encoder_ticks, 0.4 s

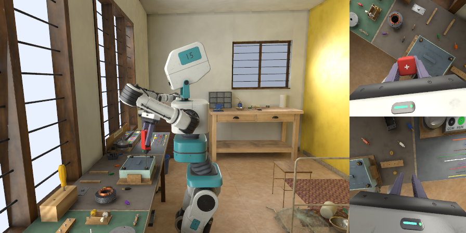R joints 122 72 -109 116 104 -96 57, 379 -341 202, 0 0 -100, -23 -97 0, 30. L joints 120 25 -90 132 110 -96 147, 294 110 235, 22 20 -96, 66 -75 0, 42. Torso joints 367. Base. Camera 43 1364 576, 6 -99 -15, -100 -6 -2
3433,2867,808,3369,3226,953,2692,30,3416,2327,1028,3549,3302,955,3720,42,367,0,0,2048

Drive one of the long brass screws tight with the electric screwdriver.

3433,2865,808,3367,3227,953,2691,30,3406,2330,1018,3557,3288,965,3724,32,367,0,0,2048
